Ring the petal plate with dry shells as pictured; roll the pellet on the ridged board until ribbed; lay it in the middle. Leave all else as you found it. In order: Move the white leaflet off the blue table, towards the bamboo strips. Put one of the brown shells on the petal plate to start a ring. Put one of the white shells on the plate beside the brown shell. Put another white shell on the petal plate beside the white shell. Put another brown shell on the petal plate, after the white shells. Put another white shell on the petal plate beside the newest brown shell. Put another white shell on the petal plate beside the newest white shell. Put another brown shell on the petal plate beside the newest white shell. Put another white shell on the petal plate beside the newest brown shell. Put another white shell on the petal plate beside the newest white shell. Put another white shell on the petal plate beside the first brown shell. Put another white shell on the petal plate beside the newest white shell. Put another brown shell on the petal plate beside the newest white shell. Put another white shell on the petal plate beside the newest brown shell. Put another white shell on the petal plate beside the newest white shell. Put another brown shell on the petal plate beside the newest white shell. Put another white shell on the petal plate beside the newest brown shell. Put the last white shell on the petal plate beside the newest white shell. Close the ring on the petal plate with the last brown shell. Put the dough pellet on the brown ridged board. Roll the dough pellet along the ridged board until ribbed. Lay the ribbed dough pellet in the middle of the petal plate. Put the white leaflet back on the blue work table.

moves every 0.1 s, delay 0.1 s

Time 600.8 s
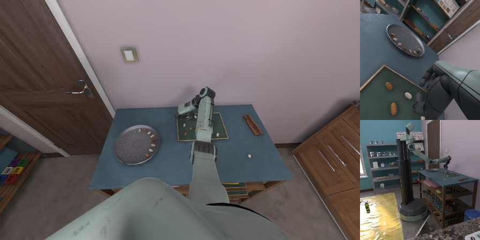C550 R506680402501600510400500507010t522535629i524577631m508552590r487548579e523632315

R500503500
R499515500
R499528500500501500500
R500532499
R500528499501501500500
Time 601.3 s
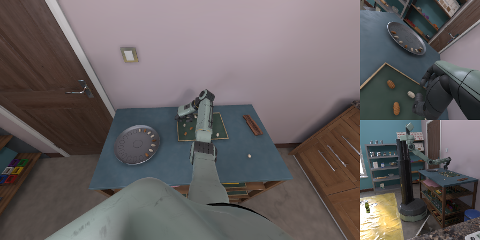C550 R506688402501600509400500508010t522535629i524577631m508552590r487548579e522633315

R500519500
R500511500
hold
hold
hold
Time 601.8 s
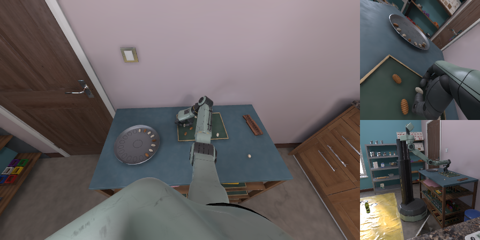C550 R506696402501599510400500509010t522535629i524577630m508552590r487548579e522634314

Rt500502499i500499500
Rt500506499i500496500
Rt500505500
Ri500496501
Rt500501500i500496501
Ri500496501
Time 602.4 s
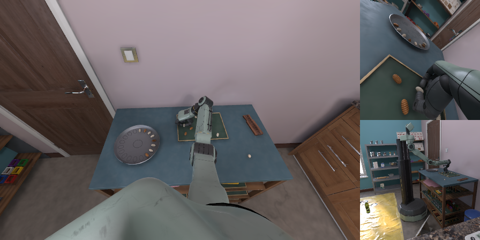C550 R506696402501599510400500509003t522540629i524573630m508552590r487548579e522634314

Rt500501500i501495501
Rt500503500i500497500
Rt500499500i500499500
Rt500502499i500499499m500500499r500500499
Rt501503498i501497498m500499496r500500496
R501497500
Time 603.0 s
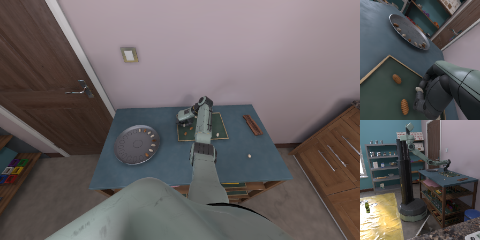C550 R506696402501599510400500509001t522541629i524569630m508552589r487548579e522634314

R500490500m500500496r500500496
R500482500t500503499i500497499m500500496r500500497
R500478499m500500496r500500497
R500478500m500500496r500500497
R500480500t500504499m500500496r500501497
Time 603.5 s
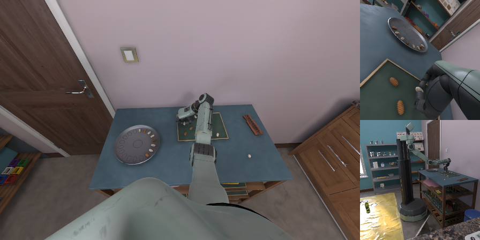C550 R506688402501599511400500509000t522541628i524569630m508552582r487548573e522634314

R500488500
Ri501496499m500501498r500501498
hold
Rm500502499r500502499
R498500500
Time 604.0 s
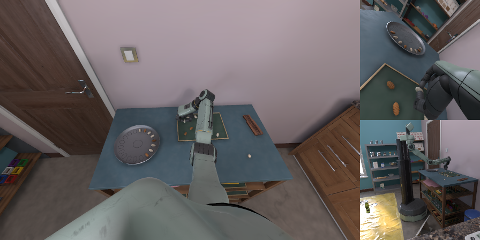C550 R506684402501599510400500509000t522541629i525568631m508553579r487549570e522634314

R490499499500499500500
R480498497500497499500
R467498495501495498500
R456499493502493498500
R450499492501492499500
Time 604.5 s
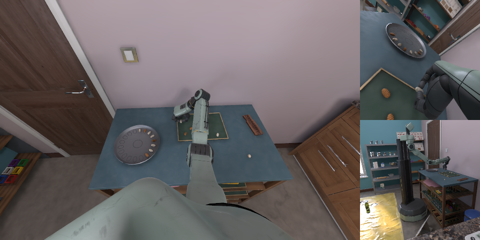C550 R495683401502599512400502503001t522541629i525568631m508554578r487551570e515636313

R448499492501492499500
R448500492502492499500
R448500492502492499500
R448500492502492499500
R448500493502492499500
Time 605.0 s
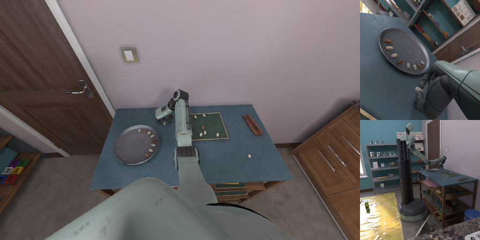C550 R466683396503599515401505488001t522541629i525568631m508554578r487551570e501637312

R448500492502492499500
R448499492502492499500
R448499492502492499500
R449500492502492500500
R452504492502492500500
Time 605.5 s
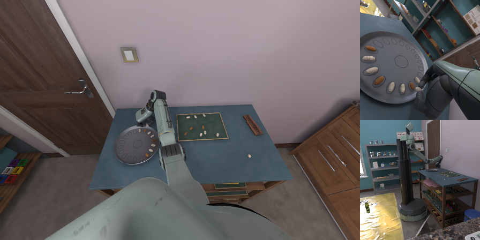C550 R434683391503598519405508471001t522541629i525568631m508554578r487551570e486632313

R457508493502493500500
R467511495502495500500
R479513497502497500500
R491517498
R498519499
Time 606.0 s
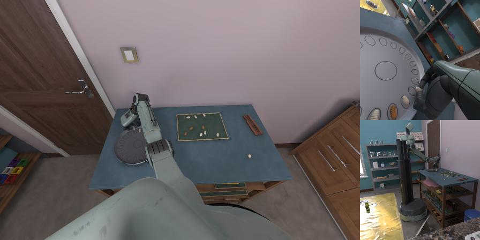C550 R418689389502598522408511463001t522541629i525568631m508554578r487551570e477628314

R500515500500500501500
R501510501t501503499i500498499
R501505501t500501500i500499500
Rt500499500i500501500
hold
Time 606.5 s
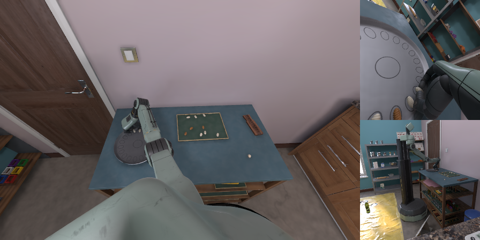C550 R418695389502598522407510463001t522541629i525568631m508554578r487551570e477627314

Rt500499500i500501500
Rt500499500i500501500
Rt500497500i500503500
Rt500496500i500504500m500500501
Rt500498500i499504500m500499505r500498505
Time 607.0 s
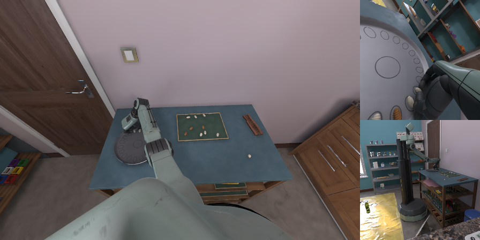C550 R418695389502598522407510463006t522538629i525572631m508554578r487551570e477627314

Rm500500507r500499506
Rt500501499m500500507r500499507
Ri500500499m500499506r500499505
Rt500501500m500499504r500499504
hold
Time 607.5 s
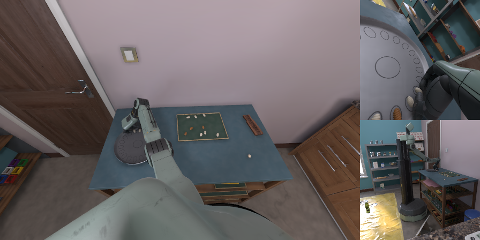C550 R418695389502598522407510463006t522538629i524574630m508552588r487549579e477627314

Rm500500502
R500499499
R500495499
R500489500
R500482500
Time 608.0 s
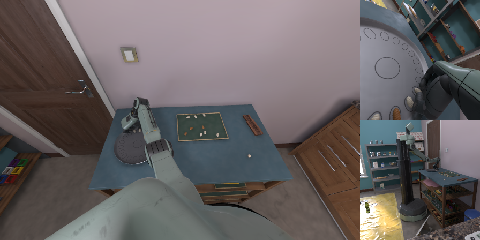C550 R418693389502597522407510463006t522538629i524574630m508552590r487549579e477628314

R502477500
R510478500500501500500
R520480499499502500500t500498499i499502500
R534485499499504501500t500497499i499504500
R545489499499505501500t500497500
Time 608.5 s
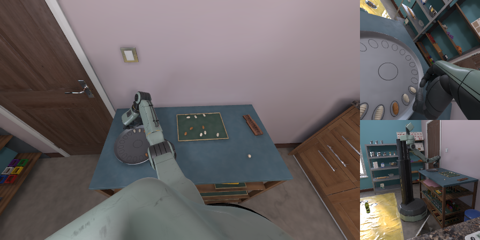C550 R427681389501597522406509467008t522537628i524576630m508552590r487549579e483633312

R551495498499505501500i500502500
R552498499499506501500
R553501499499506501500
R553501499499506500500
R553501499499506500500
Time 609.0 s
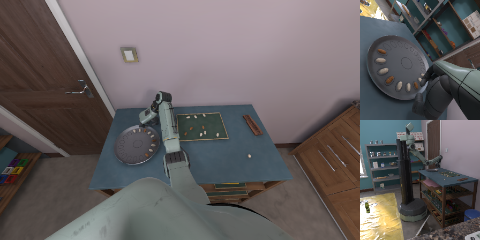C550 R455680388502598521403507477010t522535629i524578630m508552590r487549579e497642306

R553501499499506501500
R553501498499506501500
R553500498499506500500
R552500499500506500500
R552500499500506501500
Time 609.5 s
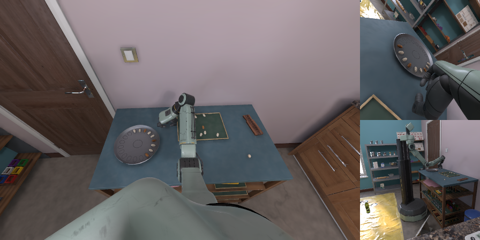C550 R485680388502598521401504488010t522535629i524578630m508552590r487549579e511646302

R552500499499506501500
R552500499499506500500
R553500499500505500500
R553500499500505501500
R552500499500506501500
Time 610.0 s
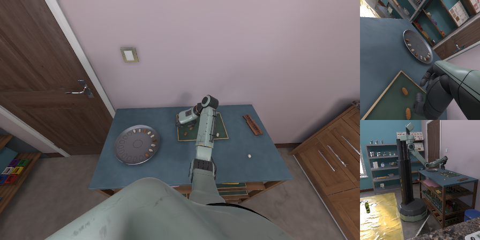C550 R514680387501598520400502499010t522535629i524578630m508552590r487549579e525646301

R551500499500506500500
R549500498499506500500
R544500498500505500500
R533500499500504500500
R521500500
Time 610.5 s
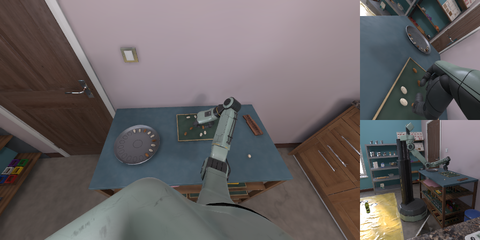C550 R539680387502598520400500509011t522535629i524578630m508552590r487549579e536643301

R510500500500501500500
hold
hold
hold
R500514500500500501500
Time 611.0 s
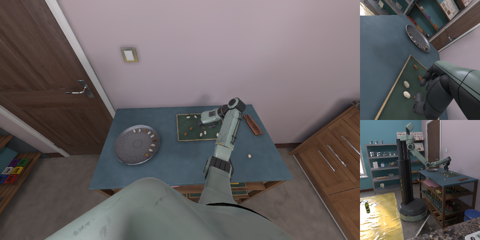C550 R541680387502598520401499510011t522535629i524578630m508552590r487549579e537642301

R500529500500500502500
R500532499500499503500
R500527499501499503500
R500519500
R501511500
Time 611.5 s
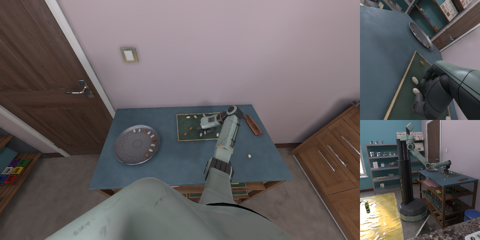C550 R541694387497598520401495509011t522535629i524578630m508552590r487549579e538643300

hold
hold
Rt500502500i500498500
Rt500505500i500495500
hold
Ri500495500
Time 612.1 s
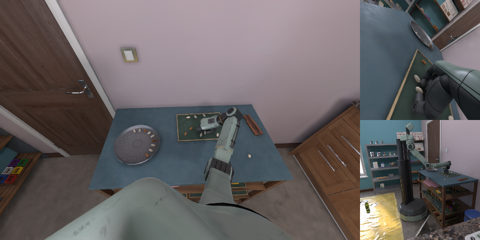C550 R541695387497598520401495509005t522539629i524574630m508552590r487549579e538643300

Ri500495500
Ri500495500
Rt500501500i500496500
Rt500503500
Rt500500499i500499499
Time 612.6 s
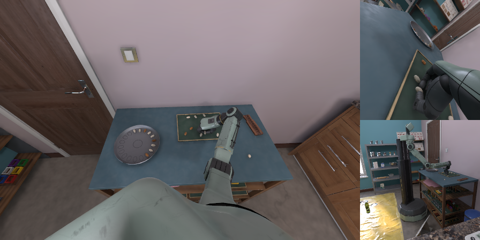C550 R541695387497598520401495509001t522540629i524569631m508552590r487549579e538643300

R500501500t501502498i501497498m500500497r500500498
R500500500t501502498m500499496r500500496
R500495500t501504499i501496499
R500490499i500497499m500500496r500500497
R500483500m500500496r500500497
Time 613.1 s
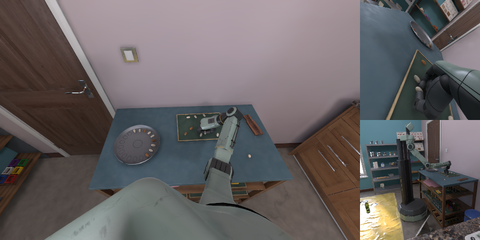C550 R541694387497598520401495509000t523541628i525568630m508551586r487549576e538643299

R500478500i500497499m500500496r500500497
R500477500m500500496r500500497
R500481500m500500496r500501497
R500489500
Rm500501498r500501498
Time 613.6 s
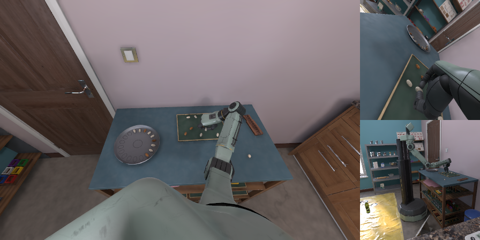C550 R541683387497598521401496509000t523541629i524568631m508552580r487549571e538642300

hold
hold
R491499496500499500500
R480498492500498499500
R468499486500496499500
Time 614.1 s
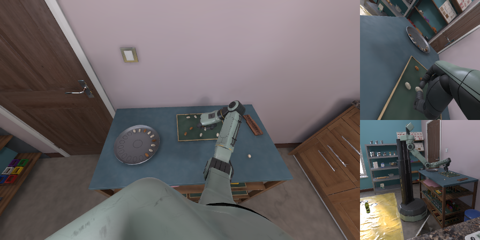C550 R537683385498598520400496508000t523541629i524568631m508553578r487550570e536644299

R459499482500494499500
R454500479500494498500
R452500479499494498500
R451501478499493499500
R452500479500493499500
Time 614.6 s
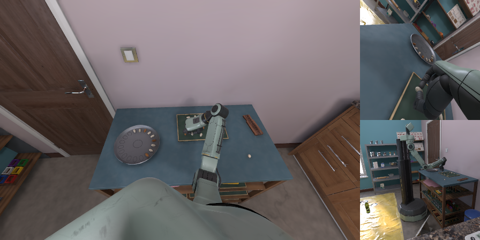C550 R512682374499598520400500496000t523541629i524568631m508553578r487550570e523654290

R452500479500494498500
R451500478499494499500
R451501478499493499500
R452501479500493499500
R452500479500494499500
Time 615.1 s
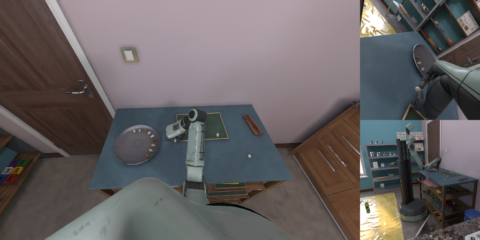C550 R485683361501598520401504484000t523541629i524568631m508553578r487550570e511659281

R452500478500494499500
R452500478500493499500
R452500479500493499500
R452500479500494499500
R453501479500494499500
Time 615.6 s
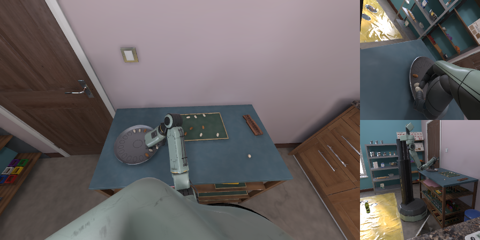C550 R458683349502598521404508472000t523541629i524568631m508553578r487550570e501661276

R455504480501494499500
R459508482501494500500
R470512486500496500500
R481514491500498500500
R491517496
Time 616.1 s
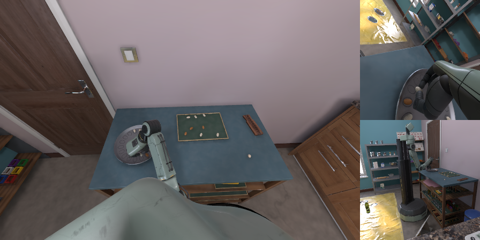C550 R439688340503598522407511464000t523541629i524568631m508553578r487550570e495662271

R498519499500499501500
R500516500
R501510500t500503499r500501500
R500504500t500501500i500499500r500501500
Rt500499500i500501500r500499500
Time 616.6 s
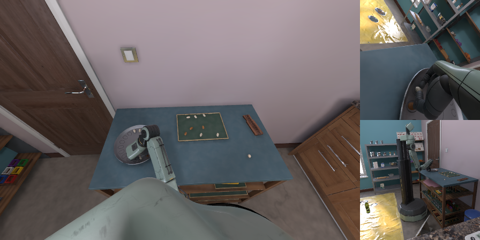C550 R438695340502598522407510463001t522541629i524568631m508553578r487551570e496663269

R500500500r500499500
Rt500499500i500501500
Rt500499500i500501500
Rt500497500i499503500
Ri499504500m500500501r500500501
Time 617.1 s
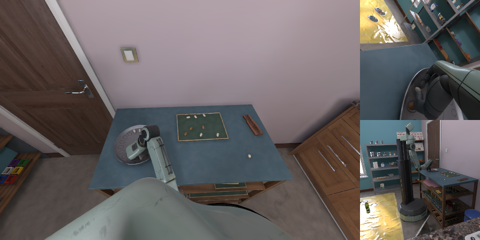C550 R438695340502598522407510463004t522538629i524571631m508553578r487550570e496663269

Rt500498500i499504500m500499506r500499505
Rt500501500m500500507r500499507
Rt500501500m500500507r500499507
Rm499500506r500500505
Rr500500503
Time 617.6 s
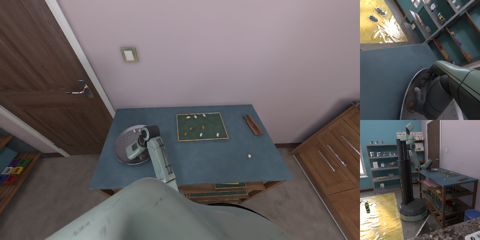C550 R438695340502598522407510463006t522538629i524574631m508552587r487549578e496663269

Rr500500502
hold
Rm500501501
R500495500
R500489500
R500483500
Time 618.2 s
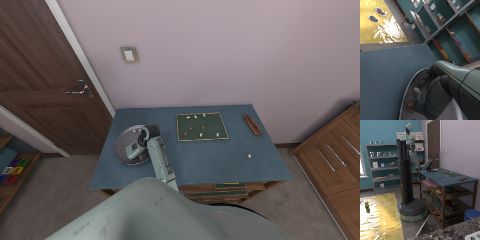C550 R438691340502598522407510463006t522538629i524574631m508552589r487549580e496663270

R502478500
R509477502502501501500
R518479506504503502500t500499500i500501500
R531484510504505502500t500497500i500503500
R541489514503506502500i500503499
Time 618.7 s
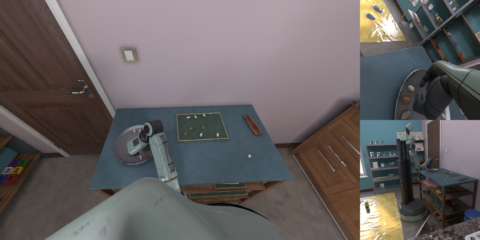C550 R446681343500596527406509468007t522537629i524576631m508553590r487549580e498663271

R546495516502507502500
R548499516502507501500
R548500516502508501500
R548500516501508501500
R549500516501507500500
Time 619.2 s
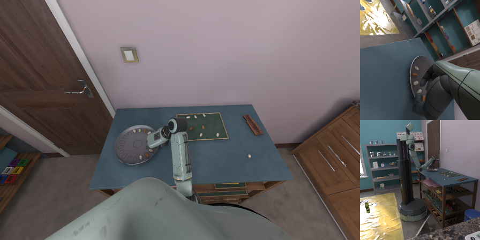C550 R473679352500595530402506482010t522535629i524578630m508553590r487549580e507663271

R548500516500507500500
R548500517500508500500
R548500517500508500500
R548500516499507500500
R548500516499507500500
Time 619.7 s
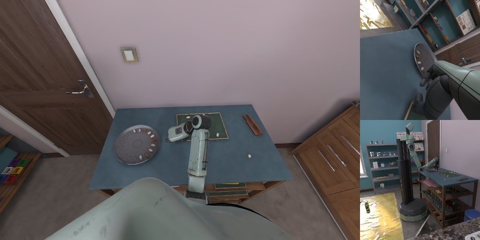C550 R502679362502596529400504497010t522535629i524578630m508553590r487549580e516661276

R548500517499508500500
R548500517498507500500
R548500516498507500500
R548500516498508500500
R548499516497508500500
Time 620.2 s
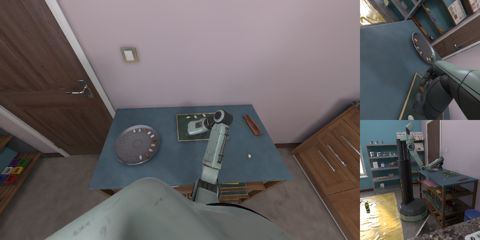C550 R527680370504597525400502510010t522535629i524578630m508553590r487549580e527656284

R547499516497507501500
R547500516496507501500
R547500516496508501500
R545499516496507501500
R541499514496506501500
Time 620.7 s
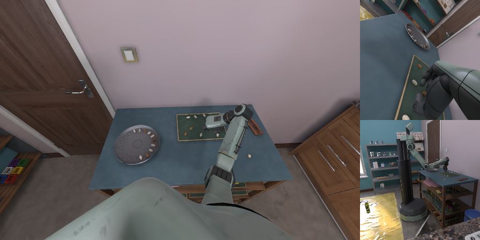C550 R553680379504599517403500523010t522535629i524578630m508553590r487549580e541645295

R531499510495505501500
R519500507495504501500
R508500504497502500500
R502499501
hold
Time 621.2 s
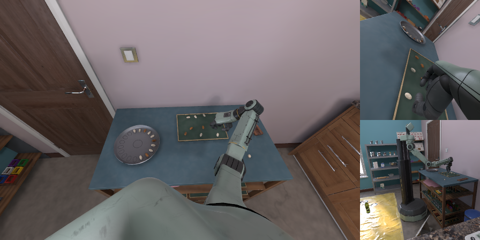C550 R563680382503600509404500528010t522535629i524578630m508553590r487549580e548637301

hold
R500516500497501501500
R500531500494502502500
R500534500494502502500
R500529500495502501500
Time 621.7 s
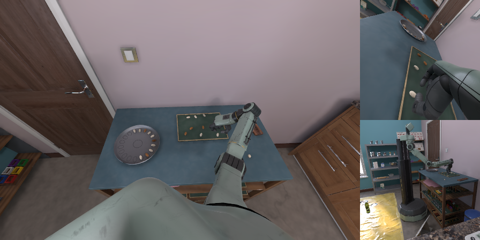C550 R563690382500600502405500530010t522535629i524578630m508553590r487549580e549635303

R500519500
R500510500500500500500
R500504500
hold
hold
Rt500504500i500497501
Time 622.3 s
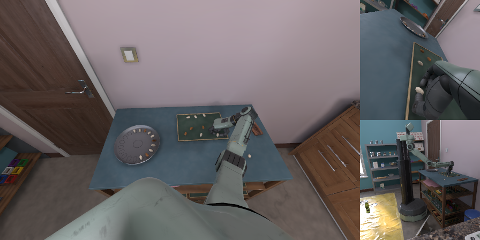C550 R563696382500600500405500531010t522535629i524577630m508553590r487549580e549634304

Rt500505500i500496501
hold
Ri500495500
Ri501495500
Rt500501500
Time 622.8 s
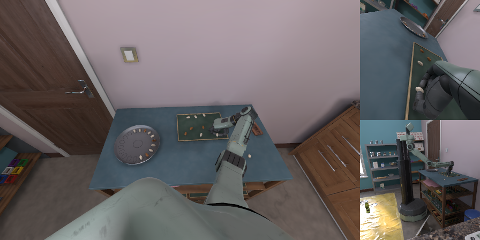C550 R563696382500600500405500531002t522540629i524571630m508553590r487549580e549634304

Rt500502500i500496501
Rt500499499i499500500
Rt500501498i500498499m500500498r500500498
Rt500502498m500500496r500500496
R500498500t501504499i501497499
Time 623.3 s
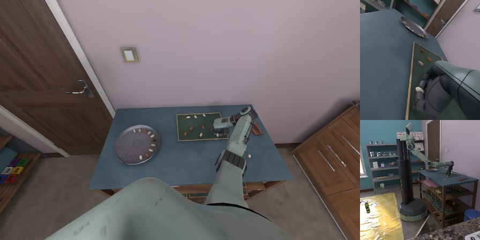C550 R563696382500600500405500531001t522541628i524569630m508553587r487549577e549634304

R500493500m500500496r500500496
R500487500m500500496r500500497
R500480500t500503499i500497499r500500497
R500477500m500500496r500501497
R500478500m500500496r500501497
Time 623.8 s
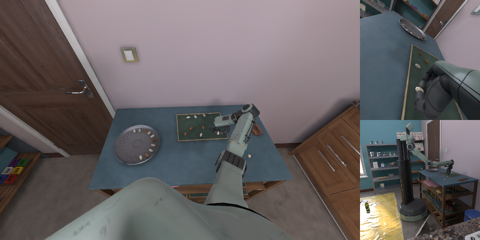C550 R563688382500600500405500531000t522541628i525569630m508553582r487549572e549634304

R500484500
Rm500501497r500501498
R500499500
hold
hold
R490499497502499499500
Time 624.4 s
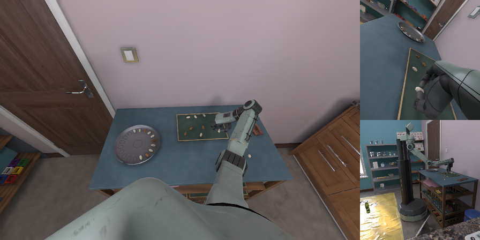C550 R563684382500600500405500531001t522541628i524569630m508554578r487550570e549634304

R479498493505498498500
R466498488505498497500
R456498485504497497500
R450500483503496498500
R449501483502496498500
